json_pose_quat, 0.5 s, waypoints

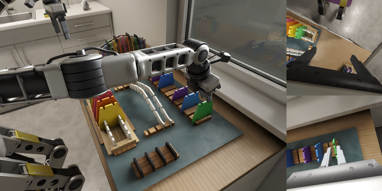R 645 -487 134, 40 -9 -91, -22 -98 0, 16. L 391 103 294, 0 0 -100, 0 100 0, 110. Base. Camera 179 -728 528, 48 63 -61, 77 -64 -5
{"right": {"position": [0.645, -0.487, 0.134], "rotation": [0.021, 0.972, -0.107, 0.209], "gripper": 0.016}, "left": {"position": [0.391, 0.103, 0.294], "rotation": [0.000, 0.001, -1.000, 0.000], "gripper": 0.110}, "base": [0.000, 0.000, 0.000]}

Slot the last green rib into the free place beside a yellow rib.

{"right": {"position": [0.646, -0.487, 0.100], "rotation": [0.021, 0.973, -0.105, 0.206]}, "left": {"position": [0.391, 0.104, 0.294]}}
